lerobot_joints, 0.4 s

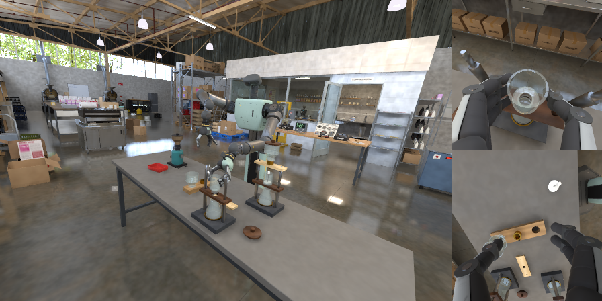R joints 108 18 -113 91 -72 15 -4, 563 -83 292, 3 -1 -100, -97 23 -3, 82, tips 0 -50 145, 23 48 147, 0 49 147, -23 101 131. L joints 44 14 -9 55 -5 -43 111, 877 358 235, 80 15 -58, 18 -98 0, 51, tips 0 35 144, 23 -30 146, 0 -34 147, -23 -32 146. Torso joints 825. Base. Camera 1544 980 640, -74 -63 -25, -66 75 7
{"right_j1.pos": 108.5, "right_j2.pos": 17.5, "right_j3.pos": -113.5, "right_j4.pos": 91.2, "right_j5.pos": -71.9, "right_j6.pos": 15.4, "right_j7.pos": -4.1, "right_grip.pos": 65, "right_thumb_x.pos": 0.0, "right_thumb_y.pos": -50.4, "right_thumb_z.pos": 145.0, "right_index_x.pos": 23.0, "right_index_y.pos": 48.5, "right_index_z.pos": 146.5, "right_middle_x.pos": 0.0, "right_middle_y.pos": 49.1, "right_middle_z.pos": 146.8, "right_ring_x.pos": -23.0, "right_ring_y.pos": 100.9, "right_ring_z.pos": 130.7, "left_j1.pos": 43.6, "left_j2.pos": 14.0, "left_j3.pos": -9.2, "left_j4.pos": 55.1, "left_j5.pos": -4.6, "left_j6.pos": -43.4, "left_j7.pos": 111.0, "left_grip.pos": 41, "left_thumb_x.pos": 0.0, "left_thumb_y.pos": 35.3, "left_thumb_z.pos": 144.4, "left_index_x.pos": 23.0, "left_index_y.pos": -30.3, "left_index_z.pos": 146.2, "left_middle_x.pos": 0.0, "left_middle_y.pos": -33.8, "left_middle_z.pos": 146.7, "left_ring_x.pos": -23.0, "left_ring_y.pos": -32.4, "left_ring_z.pos": 146.5, "t1.pos": 825.2, "forward.pos": 0.0, "left.pos": 0.0, "turn_left.pos": 0.0}

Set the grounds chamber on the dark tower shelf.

{"right_j1.pos": 108.5, "right_j2.pos": 17.5, "right_j3.pos": -113.5, "right_j4.pos": 91.2, "right_j5.pos": -71.9, "right_j6.pos": 15.4, "right_j7.pos": -4.0, "right_grip.pos": 65, "right_thumb_x.pos": 0.0, "right_thumb_y.pos": -51.3, "right_thumb_z.pos": 144.8, "right_index_x.pos": 23.0, "right_index_y.pos": 48.2, "right_index_z.pos": 146.4, "right_middle_x.pos": 0.0, "right_middle_y.pos": 49.6, "right_middle_z.pos": 146.8, "right_ring_x.pos": -23.0, "right_ring_y.pos": 103.2, "right_ring_z.pos": 128.5, "left_j1.pos": 43.5, "left_j2.pos": 13.8, "left_j3.pos": -9.8, "left_j4.pos": 53.6, "left_j5.pos": -3.7, "left_j6.pos": -42.0, "left_j7.pos": 110.5, "left_grip.pos": 29, "left_thumb_x.pos": 0.0, "left_thumb_y.pos": 11.2, "left_thumb_z.pos": 138.3, "left_index_x.pos": 23.0, "left_index_y.pos": -18.6, "left_index_z.pos": 144.0, "left_middle_x.pos": 0.0, "left_middle_y.pos": -17.8, "left_middle_z.pos": 143.7, "left_ring_x.pos": -23.0, "left_ring_y.pos": -18.4, "left_ring_z.pos": 143.5, "t1.pos": 825.2, "forward.pos": 0.0, "left.pos": 0.0, "turn_left.pos": 0.0}
